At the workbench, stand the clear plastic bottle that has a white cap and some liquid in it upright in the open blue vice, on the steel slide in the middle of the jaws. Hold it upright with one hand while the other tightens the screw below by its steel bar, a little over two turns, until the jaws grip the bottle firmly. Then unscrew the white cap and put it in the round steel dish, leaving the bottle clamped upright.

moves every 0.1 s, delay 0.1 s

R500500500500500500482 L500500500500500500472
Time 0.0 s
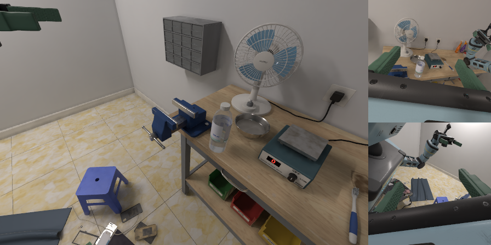C539 R546513281401507510507464593110e622580257 L441507330594506534534497406110e377572277

R498503508498503498500 L502508502500499500500
R496508520494507496473 L505520504500498500460
R494515533490512493500 L509532507500496500465
R492520544487516491480 L512542509501495500460
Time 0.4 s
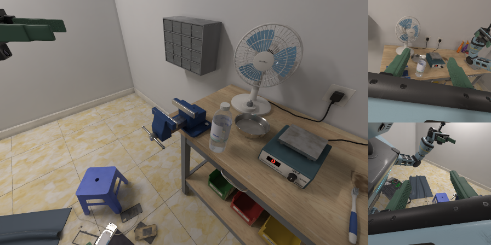C539 R543517292404517522517473595068e625576257 L444517333592506538538497408053e377577274

R491524550485520491500 L514550510501495500465
R491528553485522491495 L514554511500494500460e509536479
R492531553486523491500 L515555511500494500469
R493533552487523492500 L515555511501494500500
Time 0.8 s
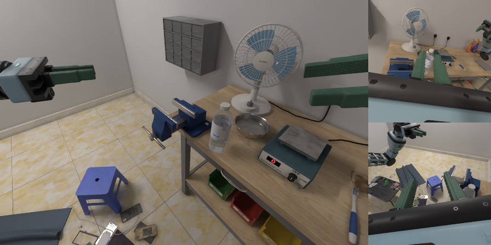C539 R540528312416534542540488591056e627567259 L449538337589506545545498411002e381593265

R493534551488523493500 L515556511501494500500
R493535550488524494500 L515556511500494501500
R493536548490524495500 L515555511500494501500
R493538547491523496500 L515555511500493500500e521527478
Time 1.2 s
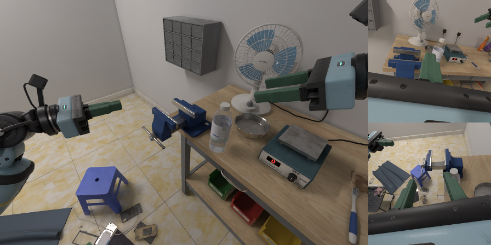C539 R536546336440552561571498570056e620565269 L457565343584506554554499416000e387605255

R494538544492522496500 L515555511500493500500
R495537541494522496500 L515556511501494500500
R495532534495519497500 L514554511501494500500
R496525527496515498500 L513551510500494500500
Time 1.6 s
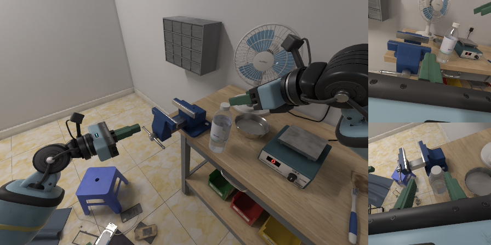C539 R534561352463561570588500547056e610568277 L463589348578505562562500422000e397615247

R498516517498510499500 L512544509500495500500
L510535507500496501500
L506522504500497501500
L502509501
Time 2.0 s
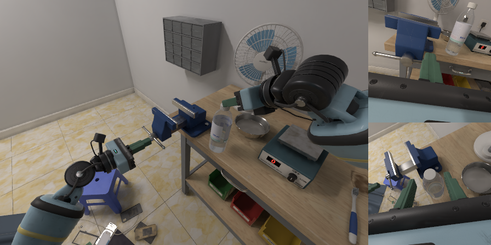C539 R533564355467562572591500541056e606569280 L466602351575505566566500425000e403619243

R499500500
hold
R500501500500500500495
R499504502
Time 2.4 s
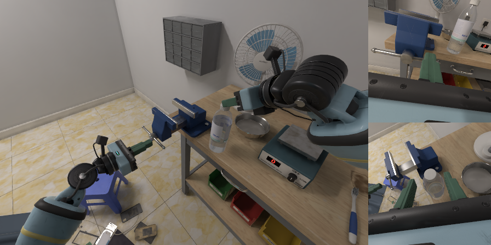C539 R533564355467562572591500541055e606569280 L466602351575506566566500425000e403620243

R497508505500500500492
R495513509
R495516511
R495516511
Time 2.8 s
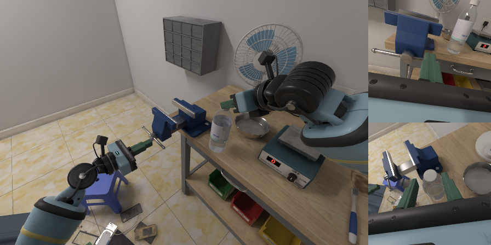C539 R532569358467562572591500541047e604572280 L466602351575506566566500425000e403620243

R495513511500500500497
R496509510
R497507508
R498504504
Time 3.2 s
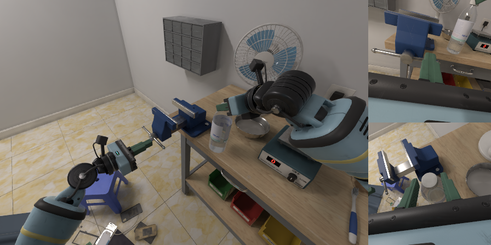C539 R530574363467562572591500541044e601573281 L466602351575506566566500425000e403620243

R499502502
hold
R499500500500500500460
R500500499500500500460
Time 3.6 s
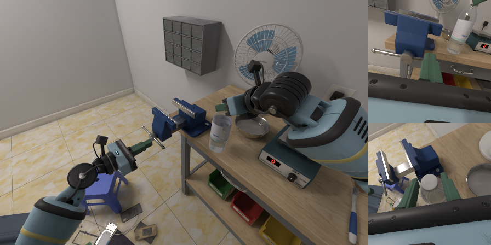C539 R529574363467562572591500541041e601574281 L466602351575506566566500425000e403620243

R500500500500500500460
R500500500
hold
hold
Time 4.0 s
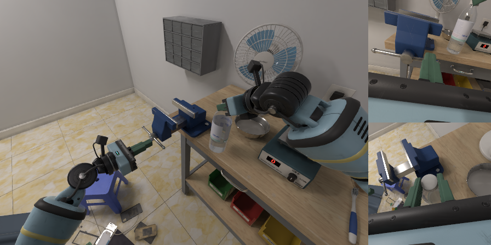C539 R529574363467562572591500541030e601574281 L466602351575506566566500425000e403620243

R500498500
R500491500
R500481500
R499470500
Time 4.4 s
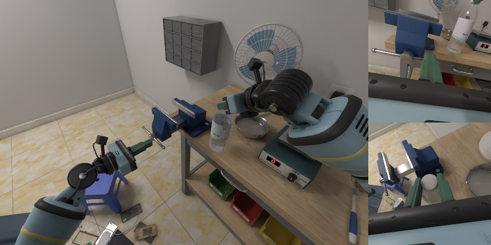C539 R529570363467562571591500541030e600572282 L466602351575506566566500425000e403620243

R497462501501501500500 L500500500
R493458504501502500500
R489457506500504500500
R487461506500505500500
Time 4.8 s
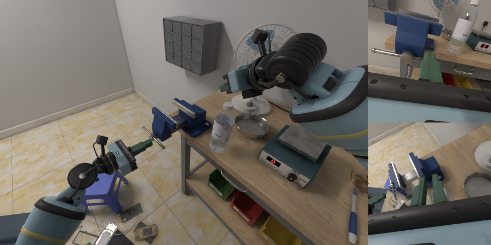C539 R526553365469561573592500539000e595562289 L466602351575506566566500425000e403620243

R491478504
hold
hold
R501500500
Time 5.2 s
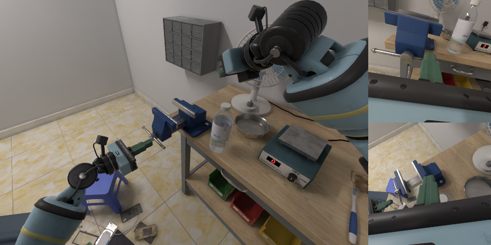C539 R524547366471561574593500536000e591558291 L466602351575506566566500425000e403620243

hold
R500502499500500500540
R505510493500499500540
R511518487500498500540
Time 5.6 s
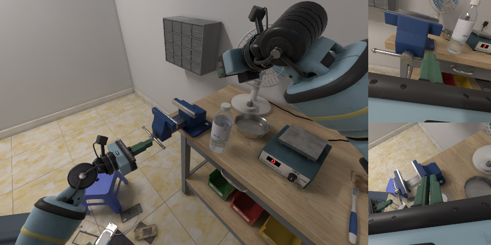C539 R526550364471561573593500537026e593559290 L466602351575506566566500425000e403620243

R516526481500497500537
R517529479500497500500
R515527480499497500500
R512522484
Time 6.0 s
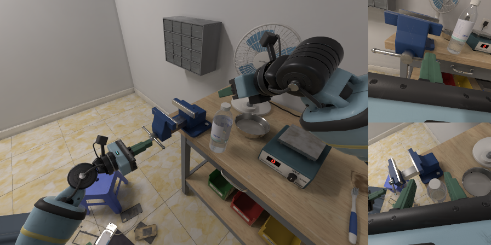C539 R532560356468561572591500541056e603568282 L466602351575506566566500425000e403620243

R507513491500499500500
R502505497
hold
hold
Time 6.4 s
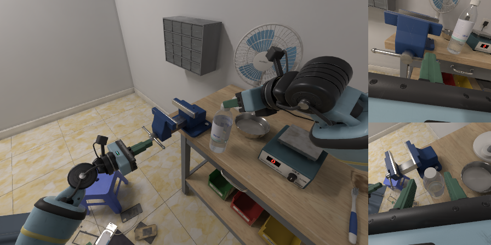C539 R534564354468561572591500541056e606570279 L466602351575506566566500425000e403620243

R498505504500500500495
R497510508500500500491
R495515512
R495516514
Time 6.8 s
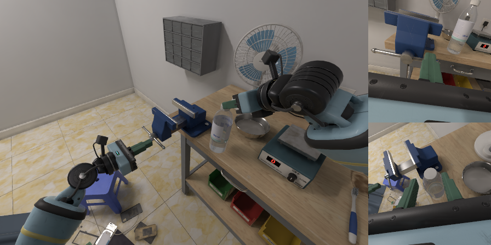C539 R532568357468561572591500541047e605572280 L466602351575506566566500425000e403620243

R495514513
R495512511500500500497
R495509509
R497506507
